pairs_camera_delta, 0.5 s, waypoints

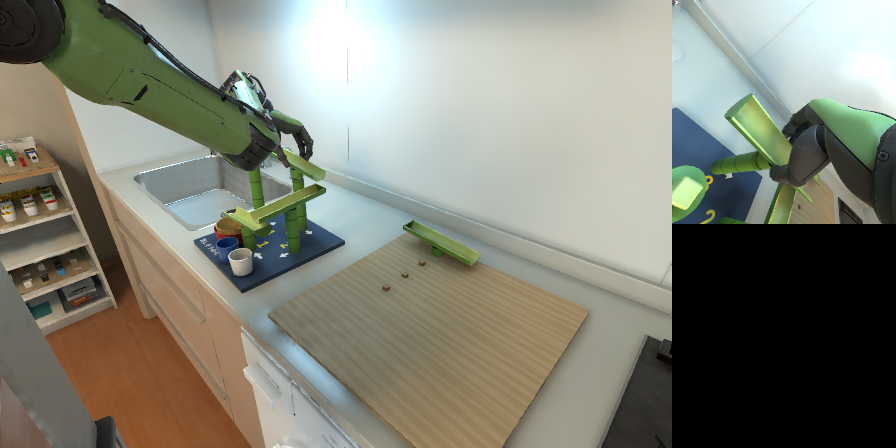R -111 -171 965, 26 94 22, 76 -34 55, 37, tips 15 21 124, 22 72 125, 4 75 125, -12 67 121. Base. Camera 532, -3 -88 -48

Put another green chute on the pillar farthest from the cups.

position x=+2 y=+13 z=+7 rotation rx=+0.1 ry=-0.1 rz=+0.0 grip=-15 thumb thumb_x=+3 thumb_y=+34 thumb_z=-11 index index_x=-1 index_y=-21 index_z=-6 middle middle_x=+0 middle_y=-12 middle_z=-4 | base forward=+0 left=+0 turn_left=+0.0
